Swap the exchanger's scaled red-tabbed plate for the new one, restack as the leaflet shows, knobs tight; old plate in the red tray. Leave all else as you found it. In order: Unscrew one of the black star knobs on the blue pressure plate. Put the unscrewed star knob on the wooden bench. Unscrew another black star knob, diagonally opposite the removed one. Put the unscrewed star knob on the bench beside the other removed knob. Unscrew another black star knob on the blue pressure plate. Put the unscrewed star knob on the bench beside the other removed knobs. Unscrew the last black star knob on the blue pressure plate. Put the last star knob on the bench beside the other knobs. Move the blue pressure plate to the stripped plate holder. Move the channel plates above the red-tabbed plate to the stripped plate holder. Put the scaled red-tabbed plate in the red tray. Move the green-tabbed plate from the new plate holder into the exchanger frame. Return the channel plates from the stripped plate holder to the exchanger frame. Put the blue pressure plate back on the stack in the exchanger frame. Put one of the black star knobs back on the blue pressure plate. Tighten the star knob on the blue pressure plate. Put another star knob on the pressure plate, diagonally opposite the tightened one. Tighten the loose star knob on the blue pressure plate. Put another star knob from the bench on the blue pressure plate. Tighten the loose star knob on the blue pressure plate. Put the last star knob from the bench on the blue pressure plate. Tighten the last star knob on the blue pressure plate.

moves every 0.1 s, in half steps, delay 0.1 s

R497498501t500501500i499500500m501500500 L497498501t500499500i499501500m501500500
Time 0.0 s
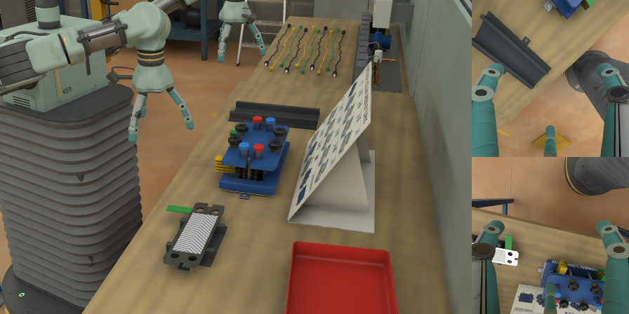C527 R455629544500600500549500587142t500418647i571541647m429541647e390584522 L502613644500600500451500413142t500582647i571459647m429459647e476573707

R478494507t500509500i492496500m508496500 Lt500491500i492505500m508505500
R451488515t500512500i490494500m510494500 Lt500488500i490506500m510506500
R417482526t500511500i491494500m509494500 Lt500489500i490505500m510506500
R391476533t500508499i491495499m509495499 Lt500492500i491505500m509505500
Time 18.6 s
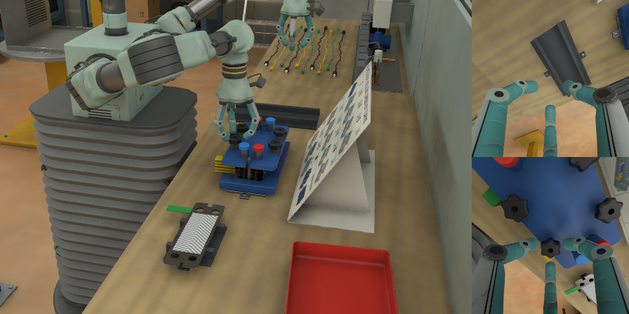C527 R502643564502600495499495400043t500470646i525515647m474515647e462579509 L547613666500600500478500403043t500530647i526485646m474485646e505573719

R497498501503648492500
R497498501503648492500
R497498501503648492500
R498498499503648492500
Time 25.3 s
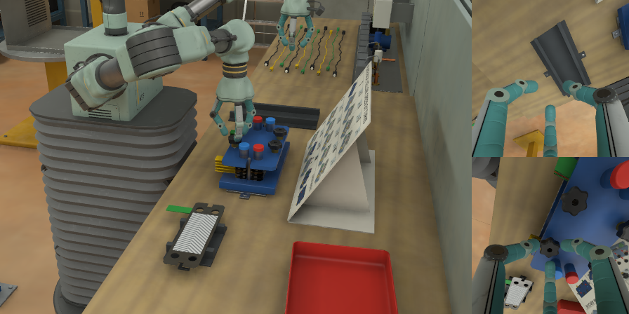C527 R502643564501600495586496449039t500473646i523515646m475514646e461576510 L547613666500600500478500403043t500530647i526485646m474485646e505573719

R497498501503650492500t500498501
R496498499503648492500i502500500m499501500
R498498499503648492500t500499500
R498498499503648492500t500499500
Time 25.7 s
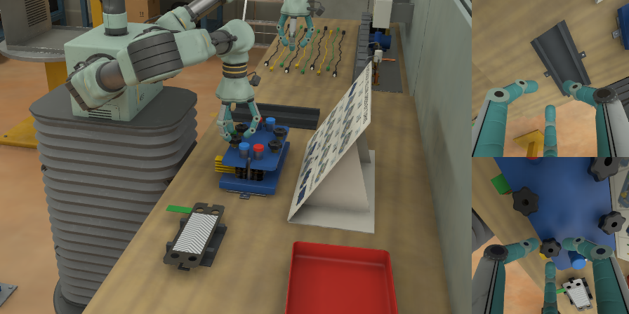C527 R502643564502600495530495405043t500471646i525515646m474515647e462577509 L547613666500600500478500403043t500530647i526485646m474485646e505573719

R498498499503650492500e506510499
R497498501503650492500
R497498501503648492500
R497498501503648492500
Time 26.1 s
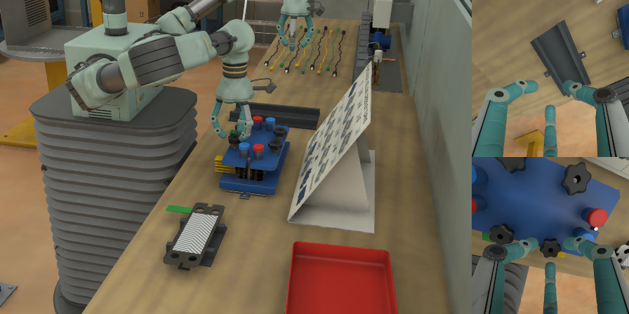C527 R502643564502600495440497420044t500470646i526515646m474515647e462579509 L547613666500600500478500403043t500530647i526485646m474485646e505573719

R497498501503648492500
R497498501503648492500
R497498501502648494500
R497498501502648494500
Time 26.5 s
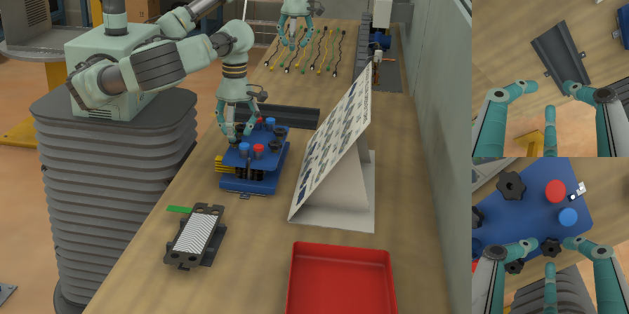C527 R502643564502600495400501490044t500470646i526515646m474515647e463582508 L547613666500600500478500403043t500530647i526485646m474485646e505573719

R497498501503648492500
R497498501503648492500e507514497
R497498501503650492500
R498500499503650492500
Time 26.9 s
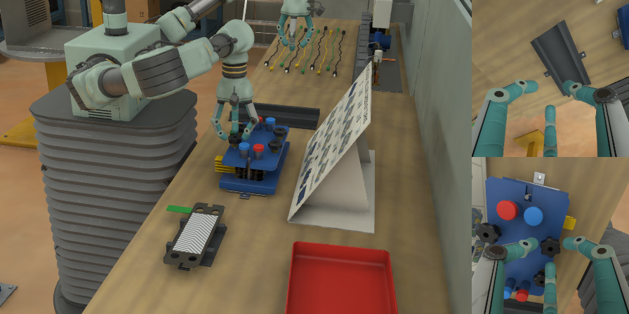C527 R502643564502600495419504559044t500470646i526515646m474515647e464584507 L547613666500600500478500403043t500530647i526485646m474485646e505573719

R498504499503650492500
R498512499503648492500
R497516501503640495500
R497512501502602497500
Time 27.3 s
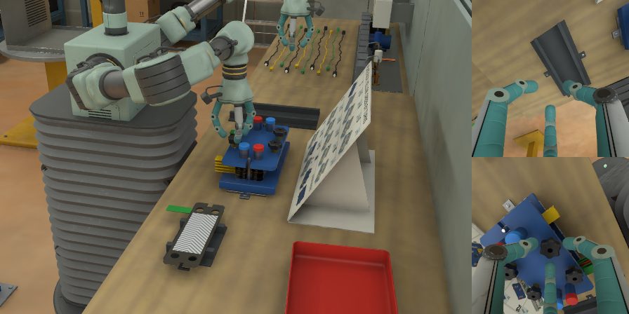C527 R502645564502600495500505600044t500470646i526515646m474515647e466589507 L547613666500600500478500403043t500530647i526485646m474485646e505573719

R497506501
hold
hold
hold
